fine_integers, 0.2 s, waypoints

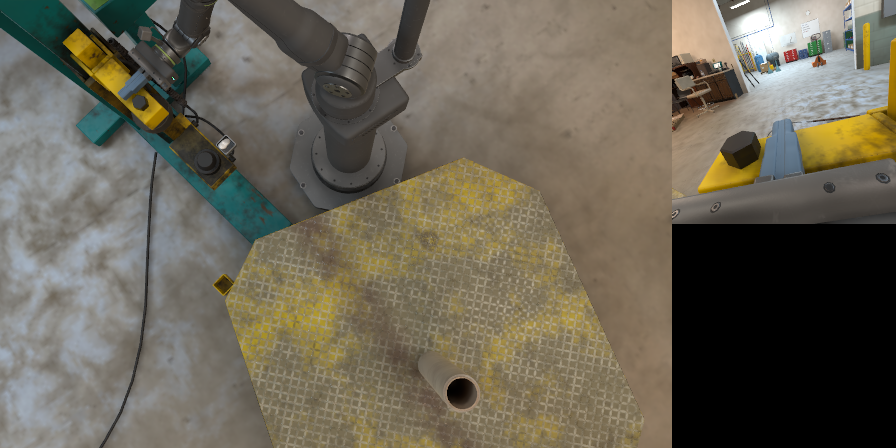R 479 -261 950, 98 21 0, 21 -98 0, 0. Camera 294 398 2232, -5 -9 -99, -83 56 -1
47928,-26128,94976,-21079,-2191,-21114,0

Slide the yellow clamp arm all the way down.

47982,-26046,91876,-21077,-2167,-21101,17
